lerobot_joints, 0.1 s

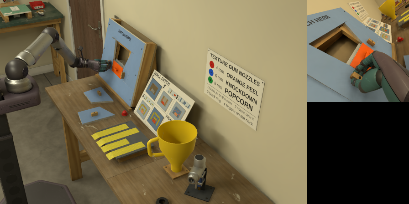R joints -42 80 -1 61 84 -80 43, 692 257 178, 99 -2 -13, -1 -100 8, 9, tips 15 32 125, 20 56 126, 4 56 125, -12 54 121, -28 52 110. Torso joints 836. Base. Camera -215 -1934 1334, 42 74 -53, 87 -49 1
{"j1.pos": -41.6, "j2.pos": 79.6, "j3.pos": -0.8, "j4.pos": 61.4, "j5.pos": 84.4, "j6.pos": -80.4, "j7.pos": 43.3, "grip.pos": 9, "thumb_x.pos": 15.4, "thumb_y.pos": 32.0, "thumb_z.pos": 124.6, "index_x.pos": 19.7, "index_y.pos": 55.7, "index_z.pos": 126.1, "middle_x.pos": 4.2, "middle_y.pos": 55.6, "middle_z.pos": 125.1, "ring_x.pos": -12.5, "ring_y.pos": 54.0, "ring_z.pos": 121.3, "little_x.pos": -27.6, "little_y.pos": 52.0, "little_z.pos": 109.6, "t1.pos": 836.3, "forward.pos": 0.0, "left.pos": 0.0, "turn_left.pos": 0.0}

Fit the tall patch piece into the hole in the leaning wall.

{"j1.pos": -40.9, "j2.pos": 79.3, "j3.pos": -0.3, "j4.pos": 60.8, "j5.pos": 84.7, "j6.pos": -79.3, "j7.pos": 40.9, "grip.pos": 0, "thumb_x.pos": 18.1, "thumb_y.pos": 54.7, "thumb_z.pos": 116.6, "index_x.pos": 19.5, "index_y.pos": 40.2, "index_z.pos": 119.9, "middle_x.pos": 4.2, "middle_y.pos": 53.6, "middle_z.pos": 124.2, "ring_x.pos": -11.9, "ring_y.pos": 50.3, "ring_z.pos": 119.9, "little_x.pos": -27.6, "little_y.pos": 51.9, "little_z.pos": 109.6, "t1.pos": 836.2, "forward.pos": 0.1, "left.pos": 0.0, "turn_left.pos": 0.0}
